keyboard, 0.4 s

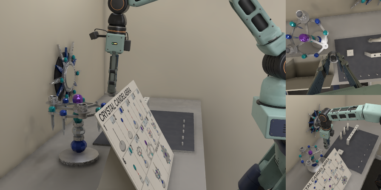R -103 230 1106, -8 100 1, 0 -1 100, 28. Base. Camera 1268, 1 23 97, 100 -2 0

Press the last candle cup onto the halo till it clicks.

> a43 s24 q2 x10
